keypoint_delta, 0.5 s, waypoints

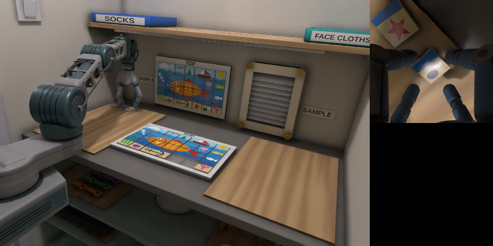R -246 410 1244, 0 100 0, 87 0 -50, 61, tips 0 -39 157, 40 0 158, 0 41 158, -40 0 158. Base. Camera 455, 2 37 93, 100 -6 0

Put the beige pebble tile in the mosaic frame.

R500513500504501499495501502t500500500i499500500m500499500r501500500 B500500500
